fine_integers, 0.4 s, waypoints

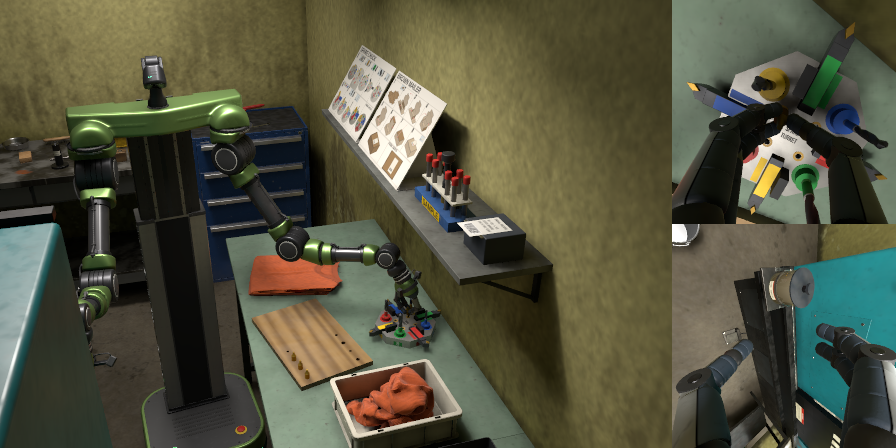R 777 -341 251, 67 -7 -74, 73 -7 67, 70, tips 0 -44 146, 12 43 147, -12 43 147. L 448 720 65, -16 19 -97, 91 41 -6, 3, tips 0 11 143, 12 -10 146, -12 -9 146. Base. Camera 2133 -184 1386, -83 31 -46, 36 93 -1
77726,-34112,25060,18578,16895,6472,6972,0,-4397,14581,1151,4286,14659,-1152,4286,14659,44846,72048,6543,-15800,-24365,-1089,320,0,1057,14323,1152,-1017,14597,-1151,-929,14552,0,0,0

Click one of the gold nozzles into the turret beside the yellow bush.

77738,-34114,25047,18580,16895,6474,7031,0,-4499,14575,1151,4353,14670,-1152,4353,14670,44963,71760,5705,-15516,-23977,-1128,0,0,-448,13571,1151,619,13853,-1152,422,13969,-1,0,-1
